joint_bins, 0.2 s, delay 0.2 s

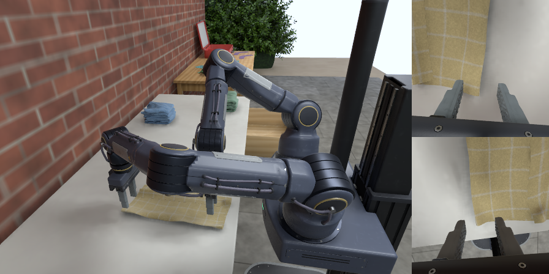R joints -16 63 43 102 -61 63 96, 334 102 891, 0 0 -100, -4 -100 0, 40. L joints 12 73 51 60 -70 80 -142, 615 99 875, 0 -1 -100, 4 100 -1, 46. Torso joints 530. Base. Camera 214 729 1457, 19 -87 -46, -98 -19 -3

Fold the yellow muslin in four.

128 132 124 129 124 122 130 106 128 130 126 130 125 124 129 108 128 128 128 128
